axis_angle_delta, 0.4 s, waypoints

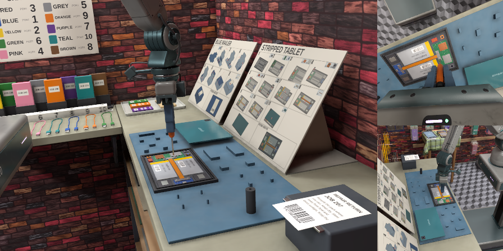R 518 162 97, 0 1 -100, 21 98 1, 15. Base. Camera 406 -747 359, 17 95 -28, 98 -19 -8

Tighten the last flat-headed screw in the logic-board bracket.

position: 0.2 0.0 -0.5; rotation: 0.00 0.00 -1.00 18.3; gripper: 0.0
base: 0.0 0.0 0.0
